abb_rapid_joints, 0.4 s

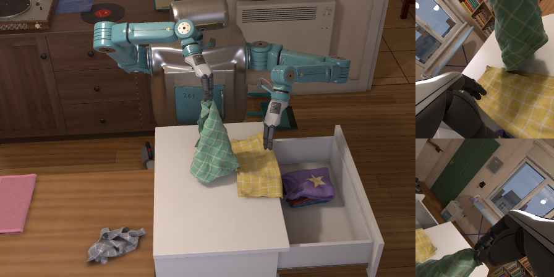R joints 149 18 -94 97 87 -72 69, 503 19 517, 30 9 -95, 91 26 31, 0, tips 14 38 125, 22 51 126, 5 50 126. L joints 102 68 -70 129 79 -79 43, 465 237 302, 1 0 -100, -94 33 0, 85, tips 15 3 125, 21 -97 126, 4 -97 125. Torso joints 242. Base. Camera 1986 -30 1600, -76 2 -65, 5 100 -2
T_ROB_R: MoveAbsJ [149.1,18.1,-94.0,96.6,86.5,-72.0,69.4], vmax, fine, tool0;
T_ROB_R: g_MoveTo 0.0;
T_ROB_R: Set_thumb [14.4,38.1,125.4];
T_ROB_R: Set_index [21.7,51.2,125.9];
T_ROB_R: Set_middle [4.6,50.1,125.7];
T_ROB_L: MoveAbsJ [102.4,67.5,-70.5,128.5,78.6,-78.6,42.7], vmax, fine, tool0;
T_ROB_L: g_MoveTo 85.0;
T_ROB_L: Set_thumb [14.7,3.3,124.6];
T_ROB_L: Set_index [21.3,-96.5,125.7];
T_ROB_L: Set_middle [4.5,-96.8,125.3];
Set_torso [241.7];
Set_base [0.0,0.0,0.0];

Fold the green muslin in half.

T_ROB_R: MoveAbsJ [153.0,13.8,-93.6,96.2,92.7,-84.4,80.5], vmax, fine, tool0;
T_ROB_R: Set_thumb [15.4,47.6,122.7];
T_ROB_R: Set_index [20.8,45.1,124.1];
T_ROB_R: Set_middle [4.7,47.2,124.3];
T_ROB_L: MoveAbsJ [104.7,70.4,-66.7,128.4,92.9,-80.0,26.4], vmax, fine, tool0;
T_ROB_L: g_MoveTo 84.5;
T_ROB_L: Set_thumb [14.8,2.6,124.6];
T_ROB_L: Set_index [21.3,-96.7,125.7];
T_ROB_L: Set_middle [4.3,-96.7,125.4];
